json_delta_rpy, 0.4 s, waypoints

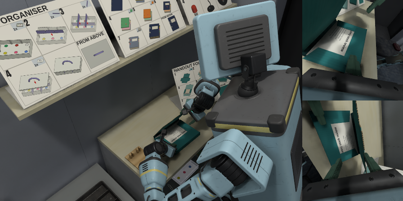R 380 -129 141, 50 -12 -86, 83 -21 51, 67. L 385 7 38, -10 -79 -60, -99 13 0, 0. Base. Camera -24 754 1063, 45 -63 -63, -84 -54 -6

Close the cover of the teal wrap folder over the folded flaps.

{"right": {"position": {"x": -26.3, "y": 6.5, "z": -15.2}, "rotation": {"roll": 2.4, "pitch": 10.5, "yaw": 0.2}, "grip": 0.78}, "left": {"position": {"x": -0.9, "y": 1.0, "z": -6.3}, "rotation": {"roll": 0.9, "pitch": 0.2, "yaw": 0.0}, "grip": 0.01}, "base": {"forward": 0.1, "left": 0.0, "turn_left": 0.0}}
